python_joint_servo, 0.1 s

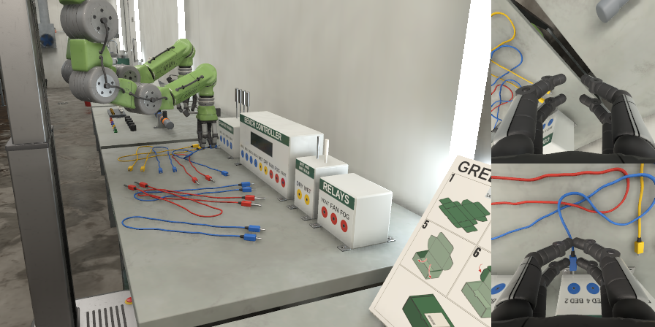R joints -33 -2 60 47 130 134 73, 468 54 60, -1 -1 -100, -1 100 -1, 0, tips 18 -6 146, 18 6 147, -18 13 146, -18 -13 146. L joints 24 -14 83 46 65 -154 -91, 468 371 146, 0 0 -100, 67 74 0, 22, tips 18 19 147, 18 -19 147, -18 -19 147, -18 19 147. Torso joints 756. Base. Camera 48 -1462 454, 34 90 -29, 93 -36 0
right.servo_j([-0.575, -0.026, 1.049, 0.815, 2.271, 2.343, 1.266])
right.gripper.move(0.000)
right.move_thumb(0.018, -0.006, 0.146)
right.move_index(0.018, 0.006, 0.147)
right.move_middle(-0.018, 0.013, 0.146)
right.move_ring(-0.018, -0.013, 0.146)
left.servo_j([0.420, -0.245, 1.445, 0.811, 1.131, -2.680, -1.591])
left.gripper.move(0.022)
left.move_thumb(0.018, 0.019, 0.147)
left.move_index(0.018, -0.019, 0.147)
left.move_middle(-0.018, -0.019, 0.147)
left.move_ring(-0.018, 0.019, 0.147)
torso.move(0.756)
base.move(0.000, 0.000, 0.000)

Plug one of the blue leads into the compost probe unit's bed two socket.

right.servo_j([-0.562, 0.030, 0.989, 0.802, 2.306, 2.289, 1.287])
right.gripper.move(0.001)
right.move_thumb(0.018, -0.003, 0.145)
right.move_index(0.018, 0.000, 0.144)
right.move_middle(-0.018, 0.008, 0.144)
right.move_ring(-0.018, -0.008, 0.145)
left.servo_j([0.421, -0.246, 1.446, 0.809, 1.133, -2.681, -1.591])
